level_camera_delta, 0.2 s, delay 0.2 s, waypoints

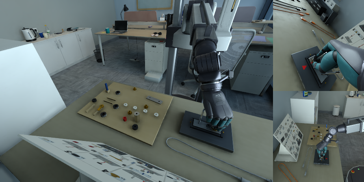R 278 392 303, 9 100 3, 8 2 -100, 5, tips 15 31 122, 15 68 123, 7 33 76, -8 29 69, -17 31 61. Base. Camera 443, -3 59 81, 100 6 0

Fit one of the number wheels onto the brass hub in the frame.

R500507500500500500498t500499500i500501500m500500500r500500499l500500499 B500500500
